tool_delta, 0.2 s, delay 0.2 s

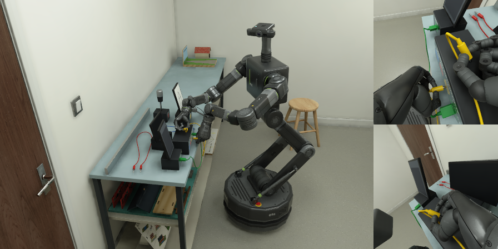R -60 959 1696, 31 53 -79, -93 1 -36, 1, tips 18 34 106, 19 56 108, 7 45 63, -10 44 56, -22 41 51. L 12 1049 1737, -41 82 39, 5 -41 91, 1, tips 16 -34 106, 18 -56 109, 7 -45 62, -10 -43 55, -22 -42 51. Base. Camera 1078, -2 47 88, 100 5 0

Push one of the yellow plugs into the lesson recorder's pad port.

R489500507500500500499t502517490i503485490m500500500r500500500l500500500 L504501500500500499499t503486493i503513492m500499500r500500500l500501500 B500500500
